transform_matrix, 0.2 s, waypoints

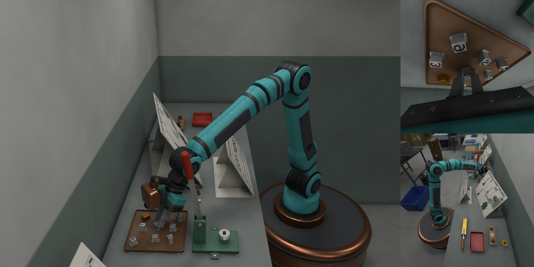R 721 491 29, 41 27 -87, -54 84 0, 16. Base. Camera 599 1356 795, -2 -89 -45, -100 3 -1
matrix: -0.735 -0.541 0.410 0.721 -0.471 0.841 0.265 0.491 -0.488 0.002 -0.873 0.029; gripper: 0.016
base: 0.000 0.000 0.000

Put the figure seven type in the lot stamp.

matrix: -0.729 -0.548 0.410 0.721 -0.477 0.837 0.270 0.491 -0.491 0.001 -0.871 0.038; gripper: 0.009
